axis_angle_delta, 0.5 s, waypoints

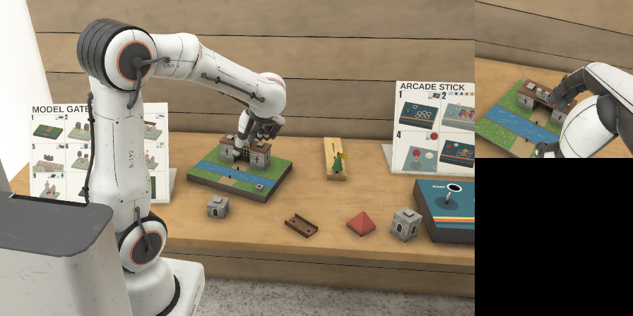R 558 -129 164, 8 37 -93, 98 -17 2, 72, tips 21 20 176, 34 113 178, 9 113 178, -14 57 94, -30 56 84. Base. Camera -521 -351 794, 83 18 -53, 21 -98 -1

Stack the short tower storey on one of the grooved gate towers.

position: -13.9 -2.2 -9.8; rotation: 0.96 -0.08 0.26 22.4; gripper: 7.2; index: 0.0 0.1 0.0; middle: 0.0 0.0 0.0; ring: 0.0 0.0 0.0; little: 0.0 0.0 0.0
base: 0.0 0.0 0.0
